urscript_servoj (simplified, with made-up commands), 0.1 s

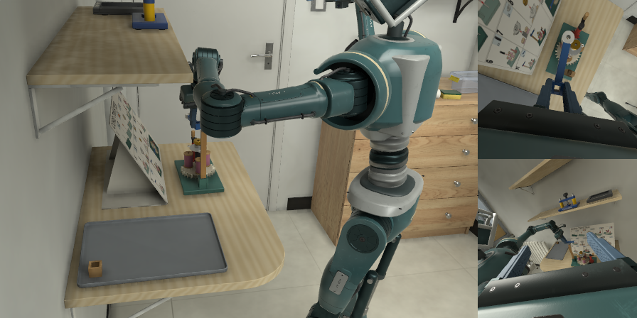R joints 47 48 21 110 -55 88 -7, 355 -270 572, 27 96 -7, 95 -28 -12, 110. L joints 83 62 -77 113 -95 79 17, 473 239 249, 27 -19 -94, -54 -84 1, 21. Torso joints 498. Base. Camera -305 1224 729, 49 -76 -43, -83 -56 4
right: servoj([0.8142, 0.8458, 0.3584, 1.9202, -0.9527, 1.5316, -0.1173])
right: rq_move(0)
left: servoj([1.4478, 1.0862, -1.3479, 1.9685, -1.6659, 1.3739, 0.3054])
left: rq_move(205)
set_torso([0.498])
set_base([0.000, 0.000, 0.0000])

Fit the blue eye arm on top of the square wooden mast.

left: servoj([1.4591, 1.0481, -1.3335, 1.9156, -1.6172, 1.3886, 0.1660])
left: rq_move(255)
set_base([0.000, 0.000, 0.0001])
